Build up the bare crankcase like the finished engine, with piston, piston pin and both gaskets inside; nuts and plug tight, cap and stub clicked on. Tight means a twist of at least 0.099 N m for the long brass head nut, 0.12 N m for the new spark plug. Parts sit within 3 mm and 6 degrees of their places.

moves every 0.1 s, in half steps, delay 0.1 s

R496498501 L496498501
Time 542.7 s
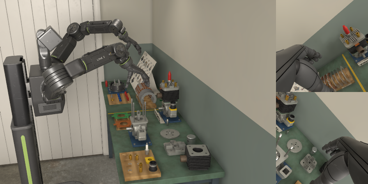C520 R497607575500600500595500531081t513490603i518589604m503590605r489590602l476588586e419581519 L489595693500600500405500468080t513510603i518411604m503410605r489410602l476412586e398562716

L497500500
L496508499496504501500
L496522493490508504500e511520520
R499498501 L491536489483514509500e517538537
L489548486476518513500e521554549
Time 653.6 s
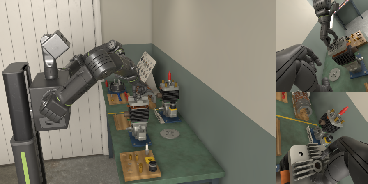C520 R498635605500600499559501581024t513514605i513564605m505538553r491535548l482535543e462568518 L479616658517595474449531580018t514482590i514440591m505464562r492466555l482468550e398612712

R497514497
R497512497t502519496i502482496r500501499
R497506497t501507499i501494499
Rt500499500i500501500r500499500
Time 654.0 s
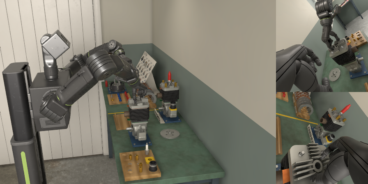C520 R498638604500600499559501581024t513514605i513564605m505538553r491536547l482535543e463568518 L479616658517595474449531580018t514482590i514440591m505464562r492466555l482468550e398612712

Rt500499500i500501500r500499500
Rt500498500i500501500
Rt500498500i500502500 L499498499
Rt500497500i500502500
Ri500502500
Rt500498500i500501500m500500501r500500501l500500501
Ri500499500m500499504r500498502
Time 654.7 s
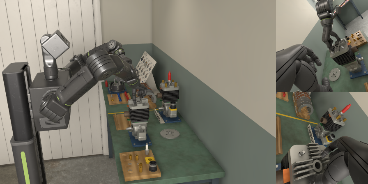C520 R498638604500600499559501581031t513509605i513569605m505538553r491535548l482535543e463568518 L479616659517595474449531580018t514482590i514440591m505464562r492466555l482468550e399612712

Rt500501500i500499500m500498506r500499505l500498505
Rm500499506l500499503
Rm500500505r500500503
Rm500500504r500500502l500500501
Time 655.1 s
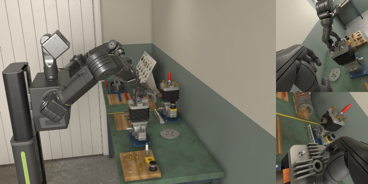C520 R498638604500600499559501581030t513510605i513568605m505536560r492533552l482534547e463568518 L479616659517595474449531580018t514482590i514440591m505464562r492466555l482468550e399612712

Rr500500502
Rl500500501
Rr500500502l500500501
R499498496l500500501
hold
Rl501500501
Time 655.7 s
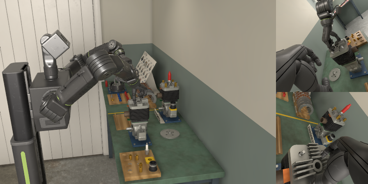C520 R498638604500600499559501581029t513510605i513568605m505536562r492533555l481533549e463568518 L479616659517595474449531580018t514482590i514440591m505464562r492466555l482468550e399612712

Rl501499501
Rl501500501
Rl500500501
R499498499i499500500 L497496497
R499490499e500490503 L497490497e501488499
R499480499e500480503 L497478497e501478499
R499466496e501466501 L497466497e501464499
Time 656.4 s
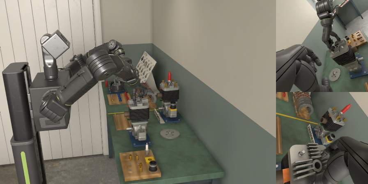C520 R498638604500600499559501581030t513510605i512568605m505536562r492533555l482533550e463567518 L479615659517595474449531580018t514482590i514440591m505464562r492466555l482468550e398610712

R499456496e501456501 L497454497e503454500
R499444496e501450499 L499444496e504448499
R499436499e500448497 L500436497e507444499
R499434499i501500500e500450497 L499436499e507444499
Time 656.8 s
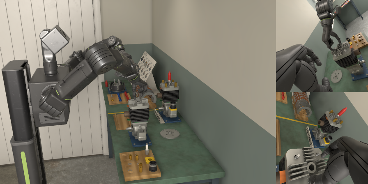C520 R498630604500600499559501581030t513510605i512568605m505536562r492533555l482533550e463559518 L479607658517595474449531580018t514482590i514440591m505464562r492466555l482468550e399602712

R499440499e501450499 L499440499e504446499
R497446497e501450499 L497446497e503448500
R497448497e503450500 L497446497e503448500
R497450497e501450501 L497448497e501448499
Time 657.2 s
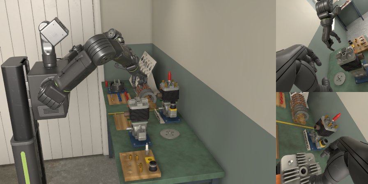C520 R498619604500600499559501581030t513510605i513568605m505536562r492533555l482533550e463550518 L479597659517595474449531580018t514482590i514440591m505464562r492466555l482468550e399592712

R499452499e501452501 L497450497e503450500
R499452499e501454501 L499452496e503452500
R499452499e503454500 L500452497e503454500
R497448497e503452500 L500450497e503450500
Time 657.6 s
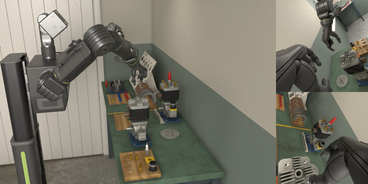C520 R498611604500600499559501581030t513510605i513568605m505536562r492533555l482533550e463541518 L479589658517595474449531580018t514482590i514440591m505464562r492466555l482468550e399584712

R497446497e501450499 L499446499e503448500
R497448497e501450501 L497448497e501448499
R497448497e501452501 L497446497e503450500
R497452497e501452501 L497450497e503452500
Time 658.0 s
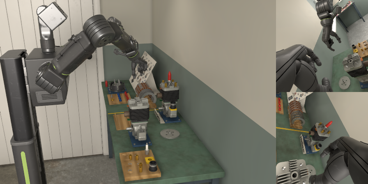C520 R498602604500600499559501581030t513510605i513568605m505536562r492533555l482533550e463532518 L479580659517595474449531580018t514482590i514440591m505464562r492466555l482468550e399575712

R499450496e503452500 L497450497e503450500
R499448496e503450500 L497450497e503448500
R500446497e503448500 L497446497e503446500
R497446497e501448501 L497444497e503446500
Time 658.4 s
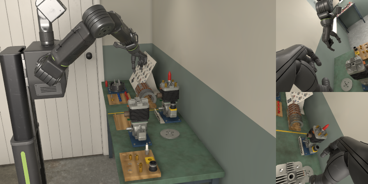C520 R498593604500600499559501581030t513510605i513568605m505536562r492533555l482533550e463523518 L479571659516595474449531580018t514482590i514440591m505464562r492466555l482468550e399566712

R497446497e501450501 L497444497e503446500
R497448497e501450501 L499446496e503448500
R499452499e503450503 L499452496e503450500
R499462499e504452504 L499462496e499452501
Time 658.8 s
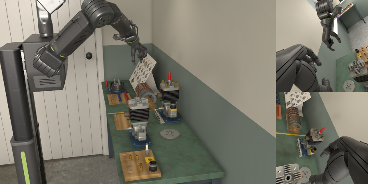C520 R498584604500600499559501581030t513510605i513568605m505536562r492533555l482533550e463514518 L479562659517595474449531580018t514482590i514440591m505464562r492466555l482468550e399557712

R497474497e504466504 L497474497e499466501
R497486497e503482503
Re503496500 L497494497
hold
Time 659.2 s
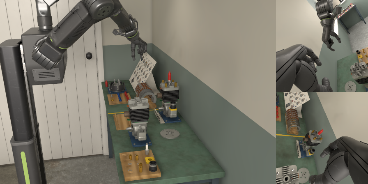C520 R498580604500600499559501581030t513510605i513568605m505536562r492533555l482533550e463509519 L479558659517595474449531580018t514482590i514440591m505464562r492466555l482468550e398553712

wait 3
Ri500501500 L497496497
Rt499495501i499506501
Rt500488500i500514500
Rt500482499i500518499
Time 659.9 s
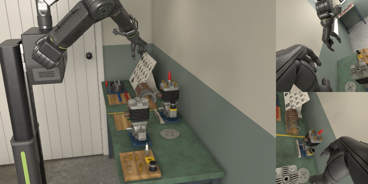C520 R498580604500600499559501581037t512505605i512575606m505536562r492533555l482533550e463510518 L479558659517595474449531580018t514482590i514440591m505464562r492466555l482468550e398553712

Rt500484498i500514498
Ri500508498
hold
hold
hold
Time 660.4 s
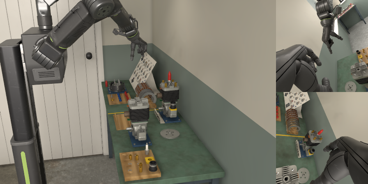C520 R498580604500600499559501581059t512490603i513587604m505536562r492533555l482533550e463510518 L479558659517595474449531580018t514482590i514440591m505464562r492466555l482468550e398553712

R501524470499496501500t500505501i500495501e511524475
R504552442497492503500t500509500i500489495e524550448
R507578417496490504500t500512495i500488491e532578422
R510588405494490506500t500513488i500492488e530592414
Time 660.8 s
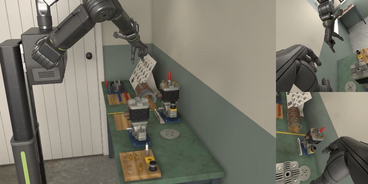C520 R499587597499600497556503583044t513499604i513574602m505536562r492533555l482533550e466516511 L479558659517595474449531580018t514482590i514440591m505464562r492466555l482468550e398553712

R510592402493490504500t500511487i500492489e522598415
R510592402493490504500t501510491i501490494e513602417
R508592404493488504500t501511496i501489497e501594422
R508594404492488506500t501510498i501494499e494592429
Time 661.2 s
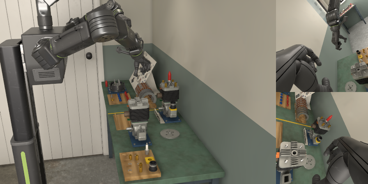C520 R502603580496600493550508586025t513512591i513564592m505536562r492533555l482533550e469533496 L480558658517595474449531580018t514482590i514440591m505464562r492466555l482468550e398553712

R508594404492488506500t500505499i500495500e489582441
R510594405492490503500i500496500e484574448
R511592404492490503500e477574446
R510592402492490503500t500501500
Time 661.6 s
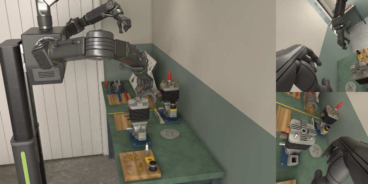C520 R504620564494599488544513589017t513518590i514558592m505536562r492533555l482533550e466547485 L480558658517595474449531580018t514482590i514440591m505464562r492466555l482468550e398553712

R510592402493488504500
R510592405493490504500t501503500i501496499m500500499l500500499
R510592405492490503500t501501500i500501500m500501500l500499500e480554475
R510592405492490503500t500503499i500497499
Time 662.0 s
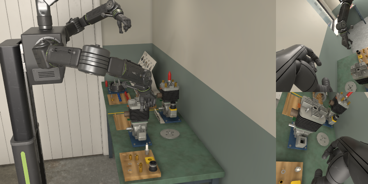C520 R506636547492598484538518591014t514520590i515556591m505536562r492533555l482533550e462557479 L479558658517595474449531580018t514482590i514440591m505464562r492466555l482468550e398553712

R510592405492488503500t500501500i500502500m500500501
R510592405492488503500i500501500
R508588409490490501500
R507578419492490500500
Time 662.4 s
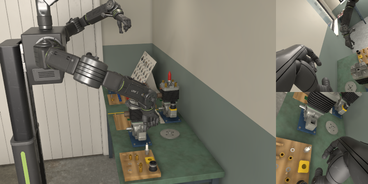C520 R508652531492597478531523592013t514521590i514558591m505536563r492533555l482532550e459565477 L479557658517595474449531580018t514482590i514440591m505464562r492466555l482468550e398553712

R503552446494494500500
hold
hold
hold
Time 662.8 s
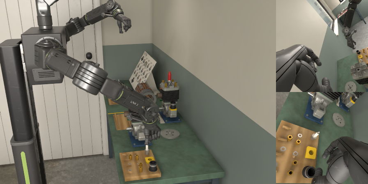C520 R509659524492597476529525592014t514521590i514558591m505536563r492533555l482532550e459568477 L480557658517595474449531580018t514482590i514440591m505464562r492466555l482468550e398553712

hold
hold
hold
R499498501
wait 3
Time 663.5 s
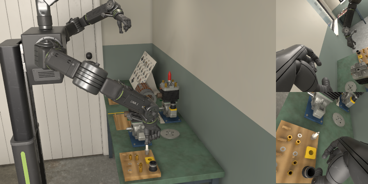C520 R509659524492597476529525592014t514521590i514558591m505536563r492533555l482532550e459568477 L480558658517595474449531580018t514482590i514440591m505464562r492466555l482468550e398553712

R484512504504514499500
R472528509508530497500
R462540510511542494500
R459542510513546493500
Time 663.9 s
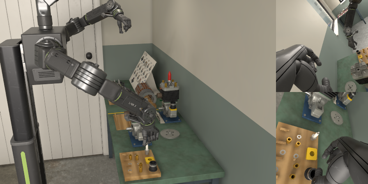C520 R506663525490598480542522588014t514521590i514558591m505536563r492533555l482532550e457569475 L480558658517595474449531580018t514482590i514440591m505464562r492466555l482468550e398553712

R458542511513546490500e475522483
R456542513513544490500
R455542514513544490500
R456542513513544490500
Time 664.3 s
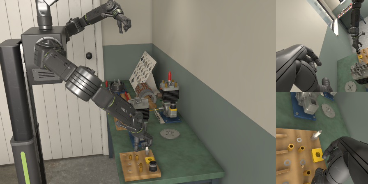C520 R498671528492599490565513575014t514521590i514558591m505536563r492533555l482532550e452574472 L479558658517595474449531580018t514482590i514440591m505464562r492466555l482468550e398553712

R456542513511546489500
R458542511510546487500
R458542511508546486500
R462538510507544487500
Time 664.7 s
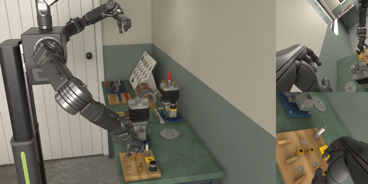C520 R491678530496600498583505555014t514521590i514558591m505536563r492533555l482532550e443585469 L479557658517595474449531580018t514482590i514440591m505464562r492466555l482468550e398553712

R473526507506532492500
R484514504503516494500
hold
R497500500
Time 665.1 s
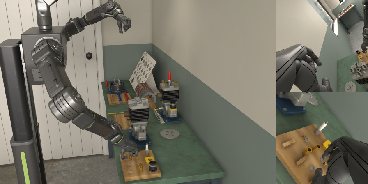C520 R488682531500600500590500544014t514521590i514558591m505536563r492533555l482532550e439590470 L479557658517595474449531580018t514482590i514440591m505464562r492466555l482468550e398553712

hold
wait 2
R499508499
R500520500
R500530500
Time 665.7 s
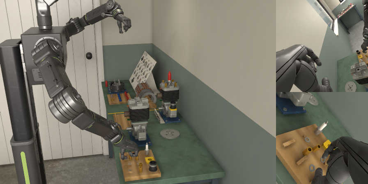C520 R488682531500600500590500544014t514521590i514558591m505536563r492533555l482532550e439590470 L479557658517595474449531580018t514482590i514440591m505464562r492466555l482468550e398553712

R500534500
R497532500
R496526499
R497516500
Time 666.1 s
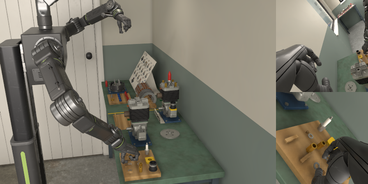C520 R488688531500600500590500544014t514521590i514558591m505536563r492533555l482532550e440594472 L480558658517595474449531580018t514482590i514440591m505464562r492466555l482468550e398553712

R497510500
hold
hold
hold
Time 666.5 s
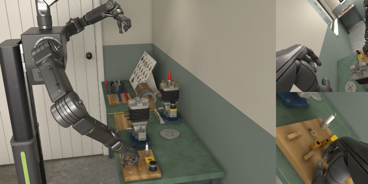C520 R488690531500600500590500544014t514521590i514558591m505536563r492533555l482532550e439595472 L479558658517595474449531580018t514482590i514440591m505464562r492466555l482468550e398553712

Rt500505500i500496500
hold
Ri500496501
Ri500496501
Ri500496500
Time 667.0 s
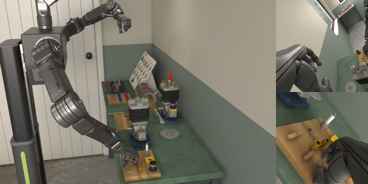C520 R488690531500600500590500544007t514525590i515554591m505536562r492533555l482532550e439595472 L479558658517595474449531580018t514482590i514440591m505464562r492466555l482468550e398553712

Rt500502500i500495500
Rt500502500i500495500
Rt500503500i500496500
Rt500499500i500499500
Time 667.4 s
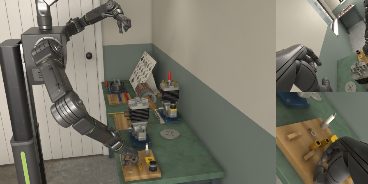C520 R488690531500600500590500544004t514526591i515550592m505536562r492533555l482532550e439595472 L479558658517595474449531580018t514482590i514440591m505464562r492466555l482468550e398553712

Rt501502498i501497498m500500499r500501499l501501499
Rt501503498i501496498m500500497r500500497l501500498
Rt501505498i501496498
R499498499t500505498m500500497r500500498l501500498
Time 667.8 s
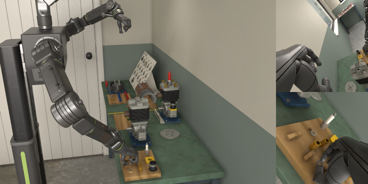C520 R488690531500600500590500544004t515526590i516549591m505536560r492533553l482533548e439595472 L480558658517595474449531580018t514482590i514440591m505464562r492466555l482468550e398553712

R499494499m500500497r500500498l501500498
R500488500r500500498
R499482501m500500497r500500498l500500498
R497472500
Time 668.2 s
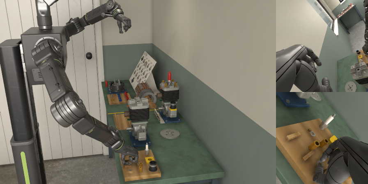C520 R488688531500600500590500544004t515526590i516549591m505536557r492533551l483533546e439594472 L480558658517595474449531580018t514482590i514440591m505464562r492466555l482468550e398553712

R497458500e504472487
R499458499m500501498r500501498l500501499e504470487
R499472499
hold
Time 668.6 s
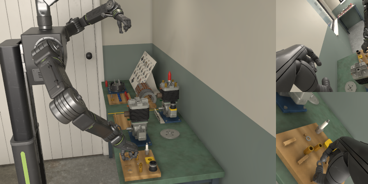C520 R488682531500600500590500544005t515526590i516549591m505537554r492534549l482534545e440590470 L479557658517595474449531580018t514482590i514440591m505464562r492466555l482468550e398553712

hold
Rr500501499l500501499
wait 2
R499460499 L497544500
R500422500 L497590500
R499384501 L496628499
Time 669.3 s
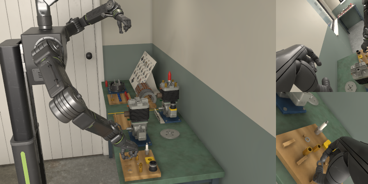C520 R488679531500600500590500544005t515526590i516549591m505537554r492535548l482535544e439586468 L480561658517595474449531580018t514482590i514440591m505464562r492466555l482468550e397554712

R497372506500498503500 L496636499
R500368517499494504500 L496638499
R506372531499492504500 L496638499
R511384557497490506500 L497638500
